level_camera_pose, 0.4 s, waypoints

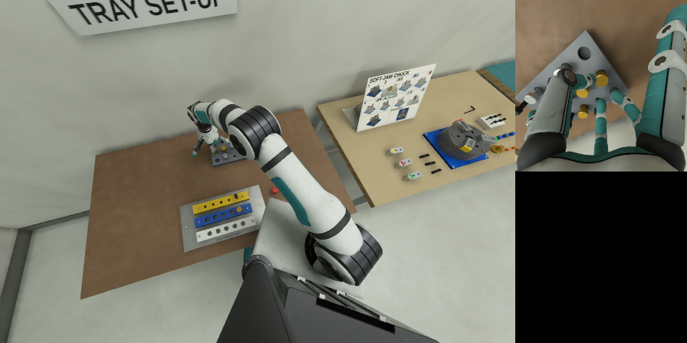R -238 790 504, 0 100 0, -27 0 96, 35, tips 0 -26 147, 109 -35 133, 15 21 147, -15 21 146, -113 -37 129. Base. Head 18 66. Camera 875, 0 91 41, 100 0 0
R441697376500600500473500596035t500500500i500500500m500500500r500500500l500500500 B500500500 E500500

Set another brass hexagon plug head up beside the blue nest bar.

R440706376500600500473500596033t500502500i504499496m499498500r500499500
